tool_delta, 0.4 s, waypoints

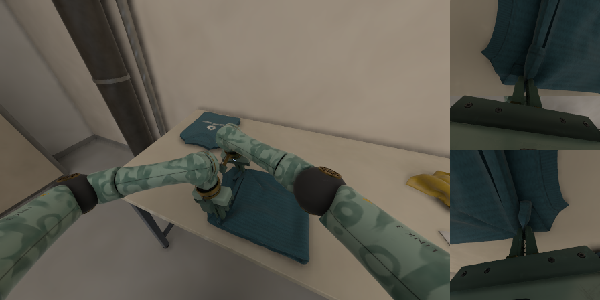R 71 481 444, 28 94 18, -90 19 38, 4. L -14 478 242, 23 97 -9, 89 -25 -38, 6. Base. Head 7 40. Camera 1339, 0 64 77, 100 0 0

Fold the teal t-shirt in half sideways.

R500502502500500500522 L500498501501499500520 B500500500 E501500
